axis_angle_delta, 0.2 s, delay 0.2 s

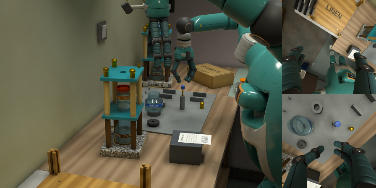R 237 -484 180, -1 -1 -100, -97 -24 1, 24, tips 0 -21 145, 12 20 147, -12 20 147. L 492 187 468, 0 0 -100, 0 -100 0, 126, tips 0 75 145, 12 -74 147, -12 -74 147. Base. Camera 671 1088 703, -14 -93 -34, -99 16 -1

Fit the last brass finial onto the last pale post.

right position: -5.8 -3.2 -5.3; rotation: 0.67 -0.74 0.07 0.5; thumb: 0.0 0.0 0.0; index: 0.0 0.0 0.0; middle: 0.0 0.0 0.0
left position: 0.0 0.0 0.0
base: 0.0 0.0 0.0
